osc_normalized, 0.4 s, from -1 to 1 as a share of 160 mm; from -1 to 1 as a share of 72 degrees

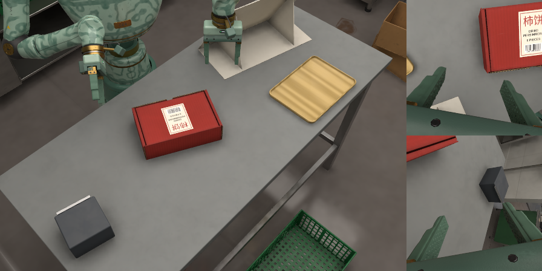R 427 -142 177, 81 -16 -57, 56 -12 82, 80. L 443 249 224, 20 -7 -98, -36 -93 0, 80. Base. Camera 1307 -112 1113, -55 19 -81, 33 94 0

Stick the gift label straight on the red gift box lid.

done
